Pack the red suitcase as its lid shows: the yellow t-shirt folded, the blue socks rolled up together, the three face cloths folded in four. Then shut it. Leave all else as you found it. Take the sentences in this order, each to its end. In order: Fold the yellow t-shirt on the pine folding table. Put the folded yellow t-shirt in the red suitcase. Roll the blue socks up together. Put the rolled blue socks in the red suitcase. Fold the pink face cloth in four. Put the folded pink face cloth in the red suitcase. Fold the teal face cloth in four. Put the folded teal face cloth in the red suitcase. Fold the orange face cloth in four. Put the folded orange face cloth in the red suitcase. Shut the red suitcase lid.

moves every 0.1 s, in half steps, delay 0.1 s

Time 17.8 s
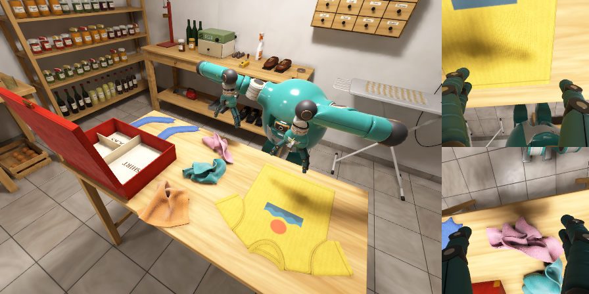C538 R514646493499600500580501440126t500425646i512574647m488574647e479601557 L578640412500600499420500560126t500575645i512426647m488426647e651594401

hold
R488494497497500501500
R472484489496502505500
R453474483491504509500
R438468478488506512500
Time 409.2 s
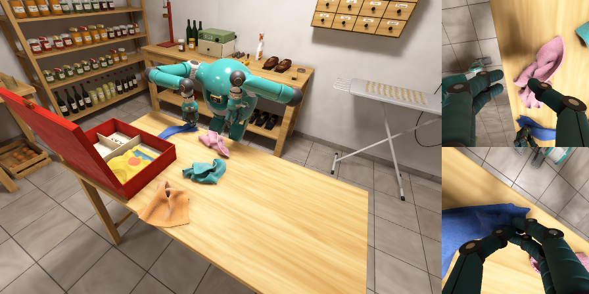C538 R465667511509600501599491514000t500492644i512503647m488495643e403614557 L523641480500600500436500423035t500527645i512475647m488474647e593606489

R496500498502500492500
R496500500502500492500t500522487
R496502500502500492500
R496502500502500492500
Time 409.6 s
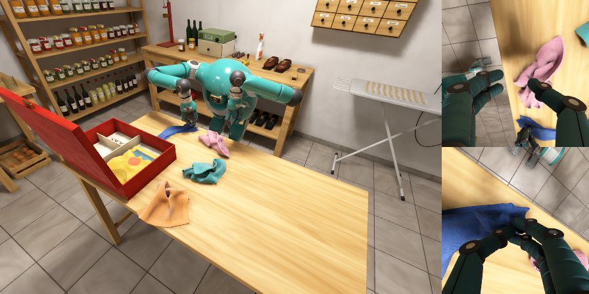C538 R465667511515599502598484514000t500492644i512503647m488495643e401616558 L523641480500600500436500423035t500527645i512475647m488474647e593606489

R496500498502500492500
R496500498502498492500
R496500498502500492500
R496500500500500491500
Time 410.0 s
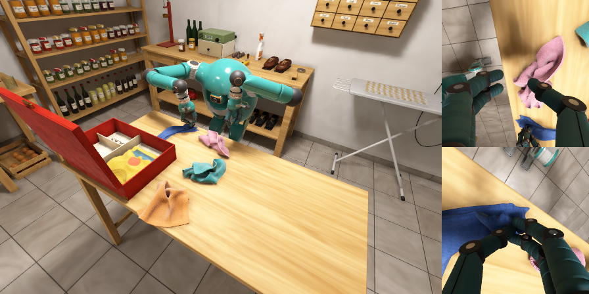C538 R464667511522597504596478514000t500492644i512503647m488495643e398618560 L523641480500600500436500423035t500527645i512475647m488474647e593606489

R496500500500500491500
R497500501502500492500
R498500499502500492500
R496500498502500492500
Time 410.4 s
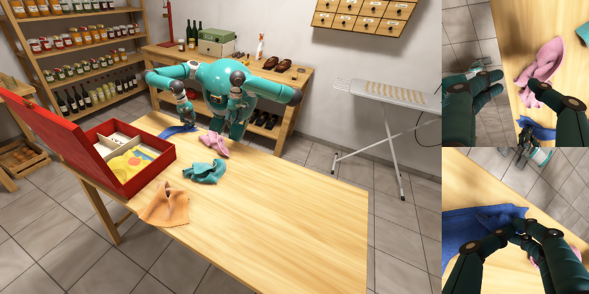C538 R464667511527596504595472514000t500492644i512503647m488495643e397620561 L523641480500600500436500423035t500527645i512475647m488474647e593606490

R496500498502500492500
R496500500502500492500
R496500500502500492500
R496500498502500492500
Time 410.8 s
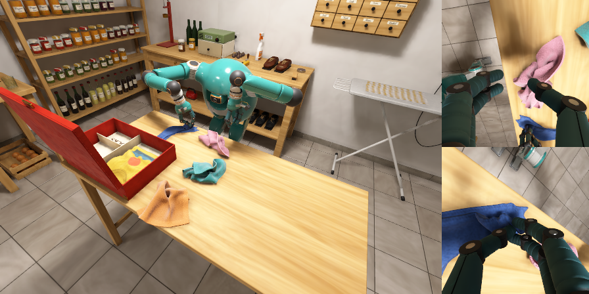C538 R463667510533594505593466514000t500492644i512503647m488495643e395621563 L523641480500600500436500423035t500527645i512475647m488474647e593606489

R496502498501500494500
R496502500501500494500
R496502500502500492500
R496502498502500492500
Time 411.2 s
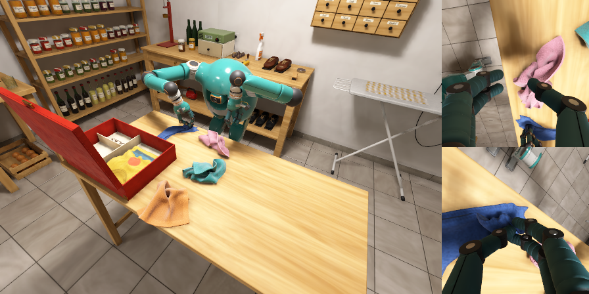C538 R462667510538592506591462513000t500492644i512503647m488495643e394623564 L523641480500600500436500423035t500527645i512475647m488474647e593606489

R496502498502500492500
R496502500502500492500e495502506
R496502500500500491500
R496502498500500491500
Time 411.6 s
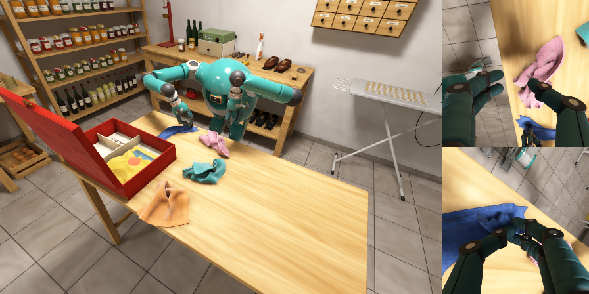C538 R461667510544590507589456513000t500492644i512503647m488495643e393625566 L523641480500600500436500423035t500527645i512475647m488474647e593606490

R498504499502500492500
R498504499502500492500
R496504500502500492500
R496504500502500492500
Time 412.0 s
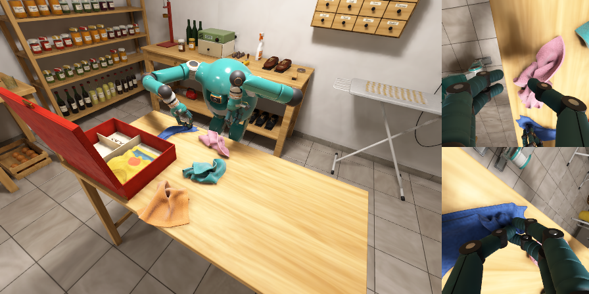C538 R461668510549587508586450513000t500492644i512503647m488495643e392627567 L523641480500600500436500423035t500527645i512475647m488474647e593606490

R496504500502500492500
R496506498502500492500
R496506498502500492500
R496504500502500492500
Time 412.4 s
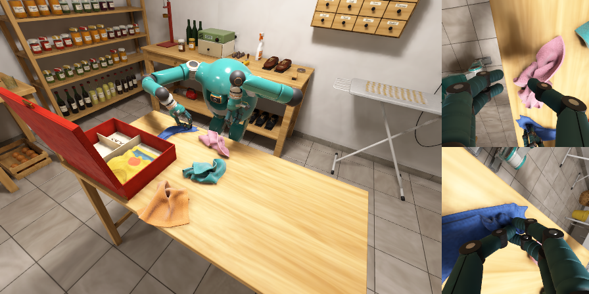C538 R460669510554584509583445512000t500492644i512503647m488495643e391629568 L523641480500600500436500423035t500527645i512475647m488474647e593606490

R496504500502500492500
R496506498500500491500
R496506498500500491500
R496506500502500492500
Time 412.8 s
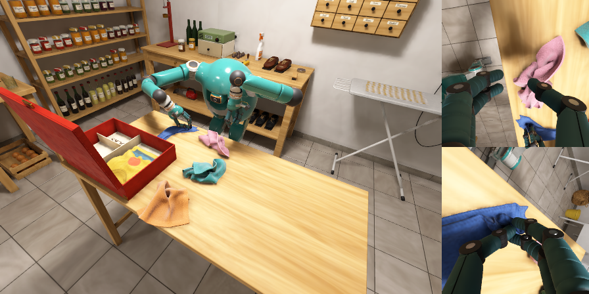C538 R460670510560580509579440512000t500492644i512503647m488495643e390632570 L523641480500600500436500423035t500527645i512475647m488474647e593606490

R496504500501500494500
R498504499501500494500
R498504499
R500502500501500498500
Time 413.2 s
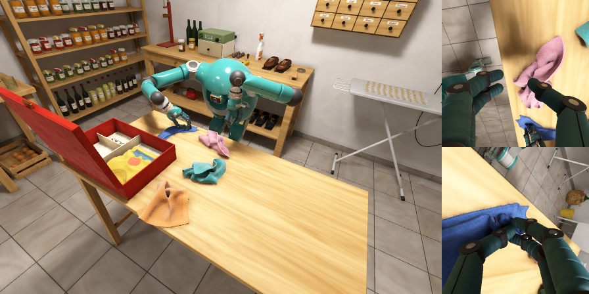C538 R459671510564577510576436511000t500492644i512503647m488495643e390635571 L523641480500600500436500423035t500527645i512475647m488474647e593606490

R500500500
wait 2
R497500501t500520489i500482490m500491495
R496500500t500509495i500494495m500503499
R496498500t500496501i500507499m500516503
R496498500t500490502i500512500m500517503
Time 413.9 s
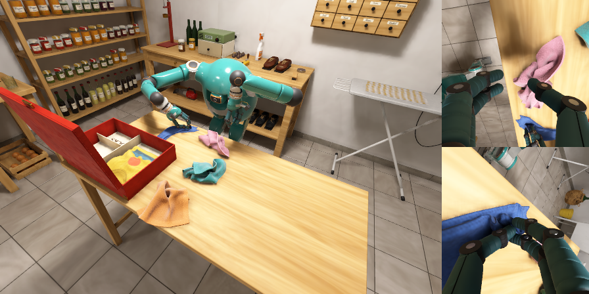C538 R458671510564576510576436511000t500492643i512504646m488497643e390635571 L523641480500600500436500423035t500527645i512475647m488474647e593606490

Rt500488503i500512501m500515504
Rt500490502i500508501m500509502
Rt500493501i500503500
Rt500494501
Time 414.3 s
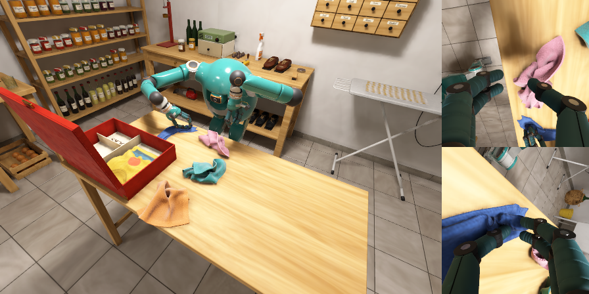C538 R458670510564576510576436511014t500484645i512516647m488514647e390635571 L523641480500600500436500423035t500527645i512475647m488474647e593606490

Ri500499500
Rt500495502
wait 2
R498498499501500503500
R498494499499500506500t500496502
R501488498498500508500
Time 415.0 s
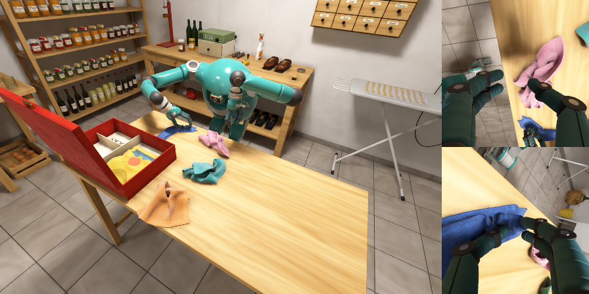C538 R458670510563577510576436511017t500482645i512516647m488516647e390634571 L523641480500600500436500423035t500527645i512475647m488474647e593606490

R500484500498500510500t500498501
R500482500499500513500
R502484501499500513500t500503499
R502486501497500512500
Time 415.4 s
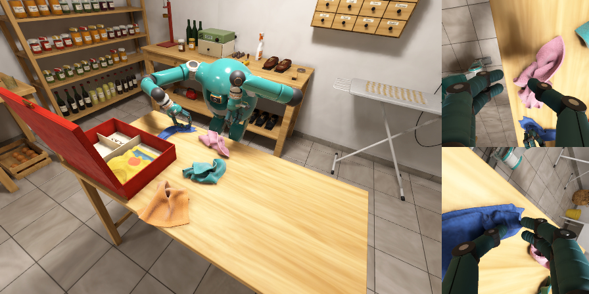C538 R457667510556582509581443512020t500479647i512516647m488516647e390629569 L523641480500600500436500423035t500527645i512475647m488474647e593606490

R502490501497500512500t500503499
R500492500499500511500
R503496499499500511500
R503500499499500513500e506480492
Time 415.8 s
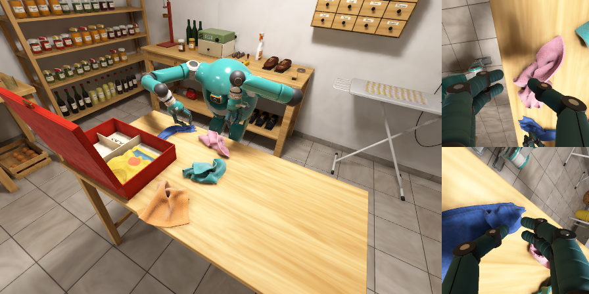C538 R458665510550586507585449513017t500482646i512516647m488516647e391627568 L523641480500600500436500423035t500527645i512475647m488474647e593606490

R502500501499500513500
R502500501499500511500
R504498502498500510500
R504500502497500512500
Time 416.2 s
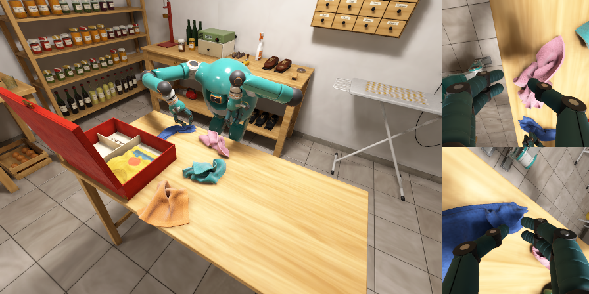C538 R458665510542590507589457513017t500482646i512516647m488516647e392623567 L523641480500600500436500423035t500527645i512475647m488474647e593606490

R504500500499500513500
R506500501499500511500
R506500501499500513500
R506498501499500513500
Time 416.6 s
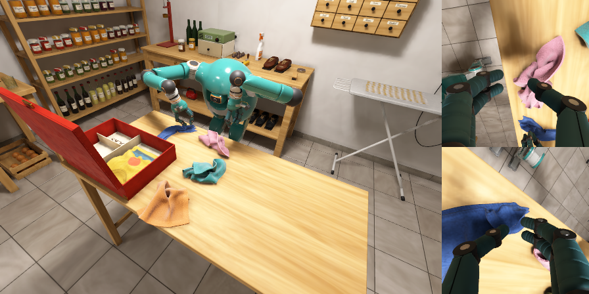C538 R459665510535594505593465514017t500482646i512516647m488516647e394621565 L523641480500600500436500423035t500527645i512475647m488474647e593606490

R508498502499500511500
R508500502498500510500
R508500502497500512500
R508500502499500513500
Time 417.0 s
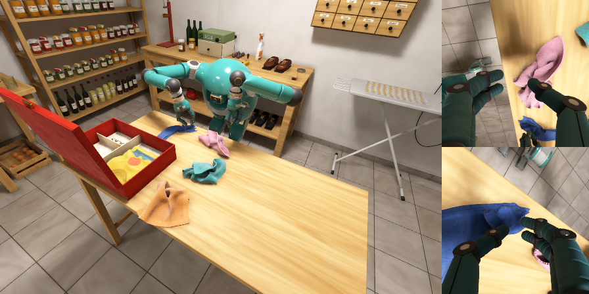C538 R460665510526597504596474514017t500482646i512516647m488516647e396618562 L523641480500600500436500423035t500527645i512475647m488474647e593606490

R508500502499500513500
R508500502499500513500
R510500502499500511500
R510500502499500511500
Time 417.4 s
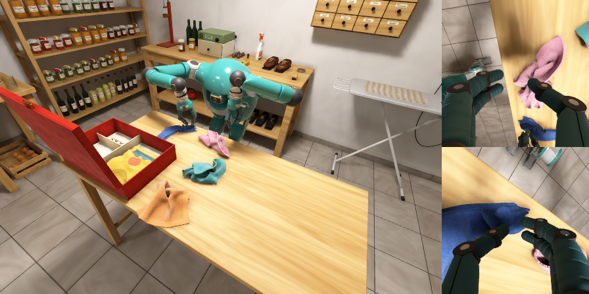C538 R462665510516599503598483514017t500482646i512516647m488516647e399615560 L523641480500600500436500423035t500527645i512475647m488474647e593606490

R510500502497500512500
R512500503497500512500
R513500501499500511500
R513500501499500511500
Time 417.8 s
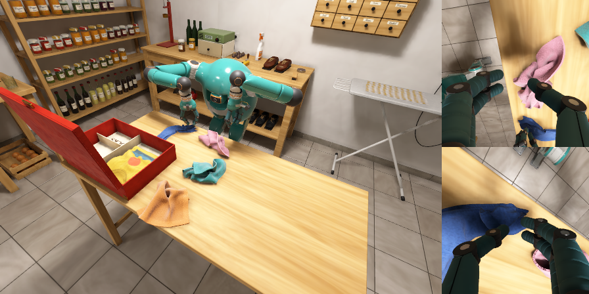C538 R464665511509600501599491514017t500482646i512516647m488516647e402614558 L523641480500600500436500423035t500527645i512475647m488474647e593606490

R512500503499500513500
R510500502498500510500
R506500501499500506500
hold
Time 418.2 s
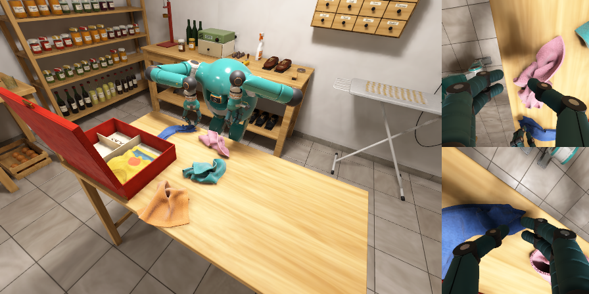C538 R466664511501600500599499515017t500482646i512516647m488516647e406611555 L523641480500600500436500423035t500527645i512475647m488474647e593606490

hold
hold
R492500498t500506500i500495500m500494500
R481500498
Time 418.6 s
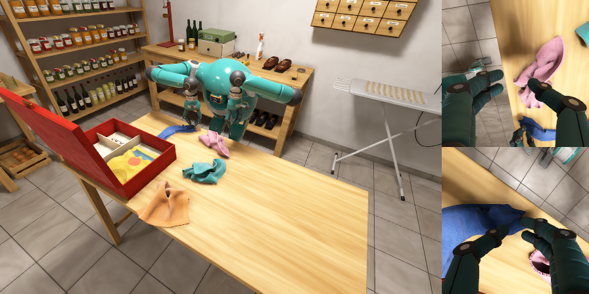C538 R466665511500600500599500515016t500483646i512516647m488516647e406611554 L523641480500600500436500423035t500527645i512475647m488474647e593606490

R471500495t500503500i500498500m500497500e485494513
R468502494t500506497i500495498m500495498
R469502495t500502500i500498500m500498500
R473504496m500499500
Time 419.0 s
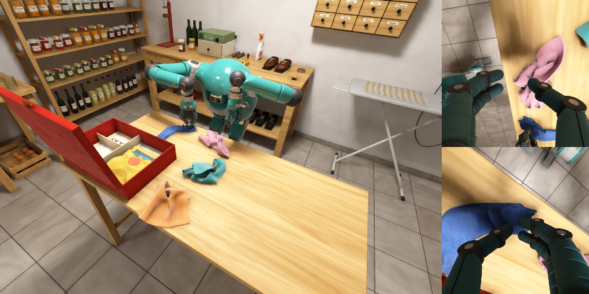C538 R460665510500600500599500515003t500490645i512510646m488510646e403611557 L523641480500600500436500423035t500527645i512475647m488474647e593606489

R479504497t500499501
R486506498
R492508498
R496510498
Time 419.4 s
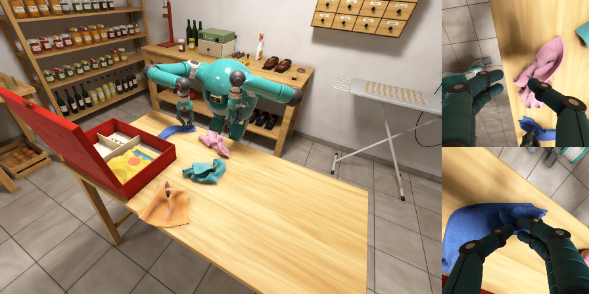C538 R456666510500600500599500515004t500489646i512510647m488510647e401612559 L523641480500600500436500423035t500527645i512475647m488474647e593606490

R498516499
R500522500
R500522500
R500518500
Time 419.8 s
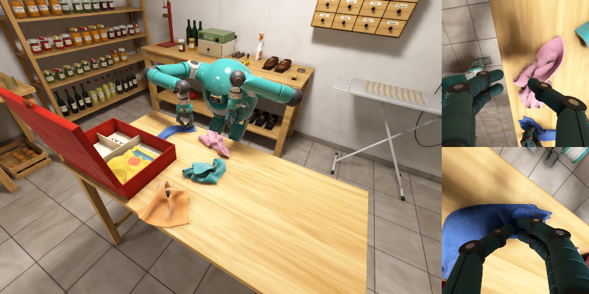C538 R456670509500600500599500515004t500489646i512510647m488510647e400614559 L523641480500600500436500423035t500527645i512475647m488474647e593606490

R500510500
hold
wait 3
R500502500
R500504500
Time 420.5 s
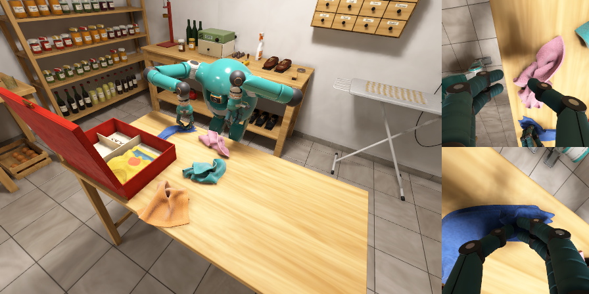C538 R456671509500600500599500515004t500489646i512510647m488510647e400615559 L523641480500600500436500423035t500527645i512475647m488474647e593606489

R500504500
R500504500
hold
R500504500
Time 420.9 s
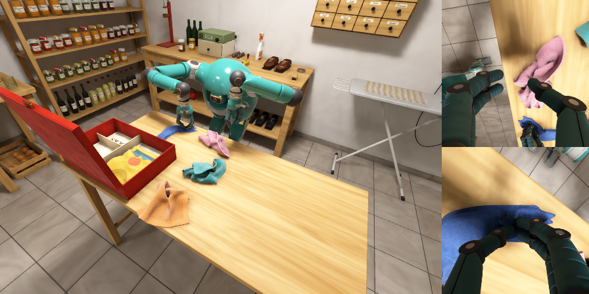C538 R456672509500600500599500515003t500489645i512510647m488510647e400615559 L523641480500600500436500423035t500527645i512475647m488474647e593606490

hold
Rt500499500
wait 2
Rm500501500
R502502501
R505504503
R509504504500498500500
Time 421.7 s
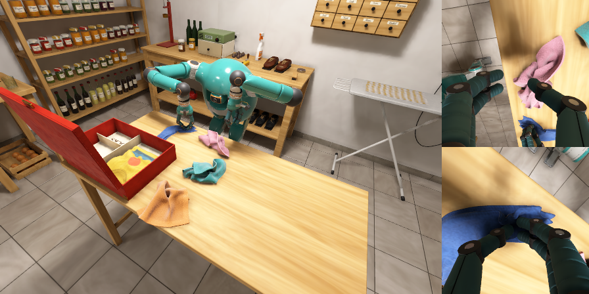C538 R456672510500600500599500515004t500489645i512510647m488510646e400615559 L523641480500600500436500423035t500527645i512475647m488474647e593606489

R513504506
R515504507500496500500
R515504507500496500500
R515504507500496500500
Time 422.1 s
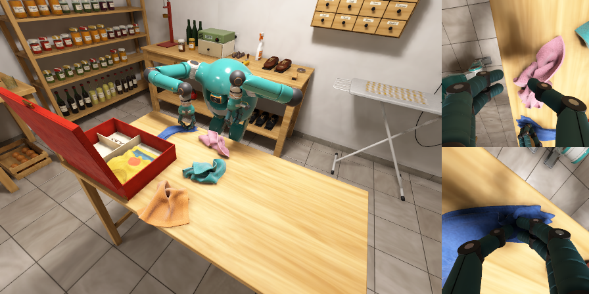C538 R458672511500600500599500517004t500488645i512510647m488510646e401615558 L523641480500600500436500423035t500527645i512475647m488474647e593606490

R515504505500496500500
R515504505
R515504507500496500500t500501501m500501501
R516504508
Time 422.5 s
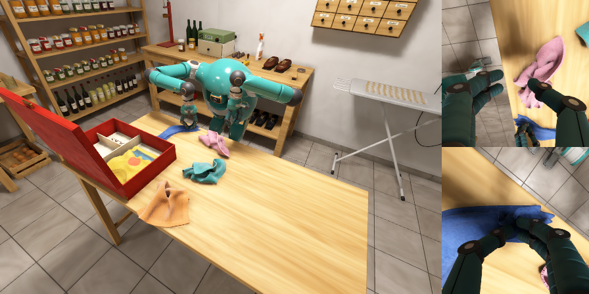C538 R462672512499600500598501519004t500488645i512510647m488510646e402615557 L523641480500600500436500423035t500527645i512475647m488474647e593606489

R516504508500496500500i500501500
R517504506
R515504505501496498500
R515504507501496498500
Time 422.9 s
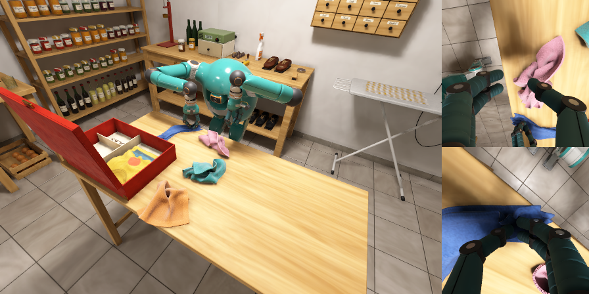C538 R464672513499600499598501521004t500489646i512510646m488510647e404615556 L523641480500600500436500423035t500527645i512475647m488474647e593606490

R515504507t500500499
R515504507500496500500
R515504505m500501500
R517502506500496500500
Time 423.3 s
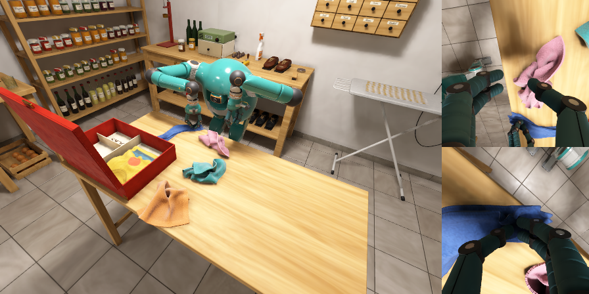C538 R467672514500600499597501524004t500489645i512510646m488510647e405615555 L523641480500600500436500423035t500527645i512475647m488474647e593606490

R516502508
R513502506500496500500
R509504504
R507504503
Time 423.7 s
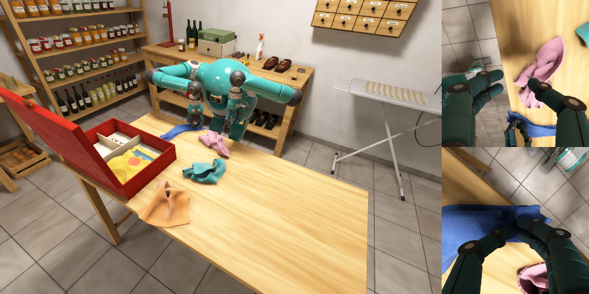C538 R470672515499600499597501526004t500489645i512510646m488510647e406615554 L523641480500600500436500423035t500527645i512475647m488474647e593606489

Ri500501501
Rt500500501
hold
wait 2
R500492500t500491500i500510500m500510500
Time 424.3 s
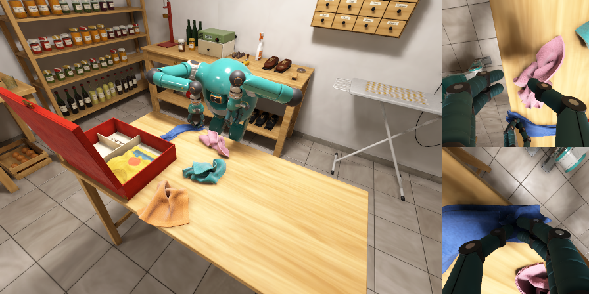C538 R471672516499600499597501526004t500489646i512510647m488510646e407615553 L523641480500600500436500423035t500527645i512475647m488474647e593606490

R502484501t500480500i500521500m500521500
R503480499t500475499i500522499m500522500
R503480499500500504500t500487499i500512499m500512500
R504482500498500508500t500497500i500504500
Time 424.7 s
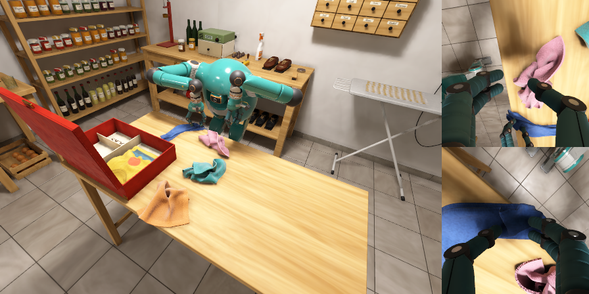C538 R471668516498600499596502526047t500467645i512530646m488530647e407613553 L523641480500600500436500423035t500527645i512475647m488474647e593606490

R506486501498500510500t500502500
R507488503498500510500i500499500m500499500
R509488504497500512500i500499500
R512490503497500512500
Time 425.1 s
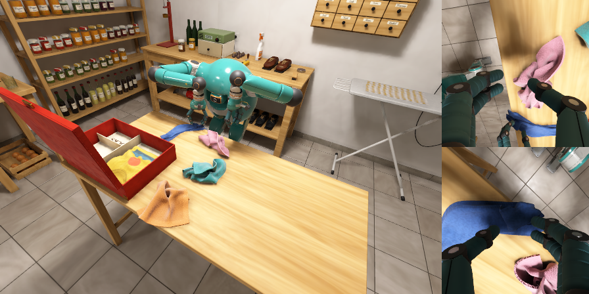C538 R472666516491600497596510526045t500468645i512530647m488530647e411610551 L523641480500600500436500423035t500527645i512475647m488474647e593606490

R513492501497500512500
R514494504499500513500
R515494505498500510500
R517496506498500510500
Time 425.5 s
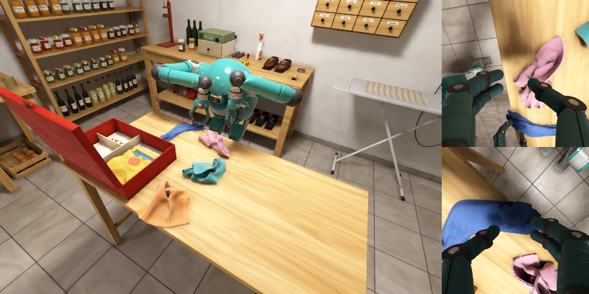C538 R475664517483598496595518526044t500468645i512530647m488530647e416607549 L523641480500600500436500423035t500527645i512475647m488474647e593606490

R515498505497500512500
R516498503498498510500
R512498503499500506500
R505500503
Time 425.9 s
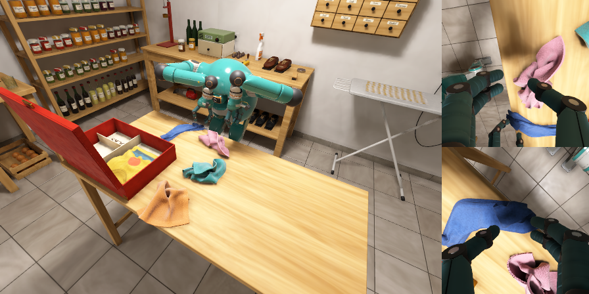C538 R478663518476597494593525526044t500468645i512530647m488530647e422605546 L523641480500600500436500423035t500527645i512475647m488474647e593606490

hold
hold
R502500501499498502500t500502500i500499500m500498500e504486502
R504500502498496504500t500509498i500493499m500493499e508480502
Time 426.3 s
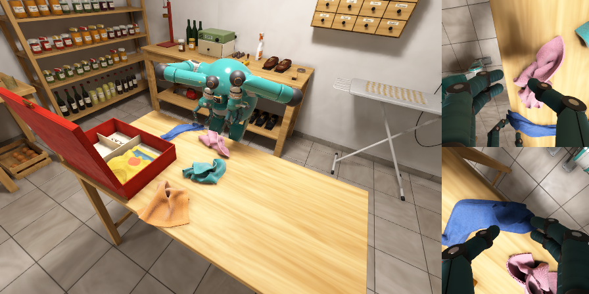C538 R478664518475597494593525526044t500468645i512530647m488530647e422605546 L523641480500600500436500423035t500527645i512475647m488474647e593606489

R507500503497496505500t500502500i500498500m500498500e513480500
R507504503497496505500t500509498i500492498m500493498e516482499
R507502503497496505500t500498501i500501500m500501500e516482499
R506502505497496505500
